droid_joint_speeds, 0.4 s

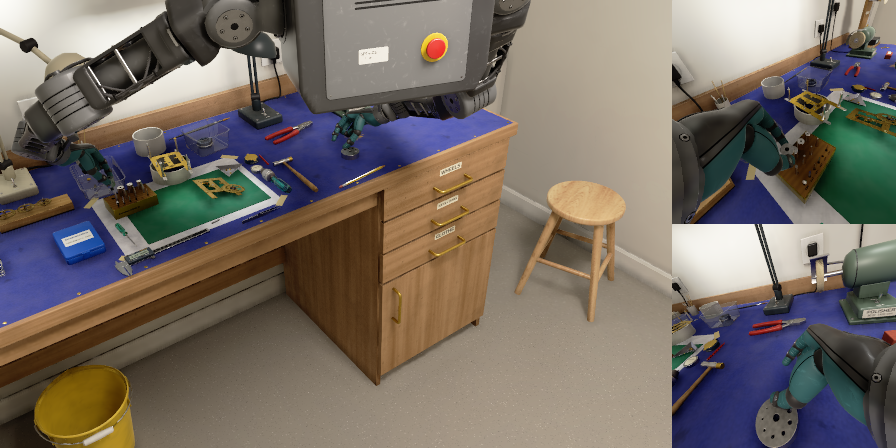R joints 23 8 -16 49 76 -47 -26, 578 -89 28, -18 69 -70, 97 24 -1, 30, tips 13 15 124, 15 76 125, 6 43 74, -10 40 66. L joints 17 63 -37 51 -47 53 123, 458 562 93, -9 -44 -89, -98 19 0, 5, tips 16 -33 124, 17 -62 125, 6 -45 62, -10 -43 55. Torso joints 694. Base. Camera -977 360 857, 79 -22 -57, -28 -96 -3

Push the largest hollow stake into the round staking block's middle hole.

[-0.11, 0.10, -0.03, 0.35, -0.11, -0.05, 0.29, 0.37, 0.005, -0.052, -0.007, 0.000, 0.035, 0.000, 0.000, 0.000, 0.000, 0.000, 0.000, 0.000, -1.17, 0.52, 0.41, 1.29, 0.84, -1.11, -0.14, 1.00, 0.000, 0.000, 0.000, 0.000, 0.000, 0.000, 0.000, 0.000, 0.000, 0.000, 0.000, 0.000, 0.000, 0.000, 0.000, 0.000]
